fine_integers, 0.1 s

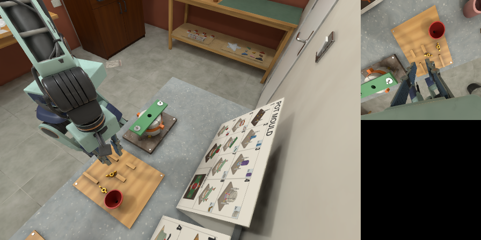R 370 -300 982, 0 1 -100, -48 -88 -1, 31. Base. Camera 602 -495 1482, -8 61 -79, 98 20 6
36987,-30021,98234,-30352,7732,90,3101,0,0,0

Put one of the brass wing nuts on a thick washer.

35651,-34992,95975,-30641,6965,55,3102,-3,-6,0
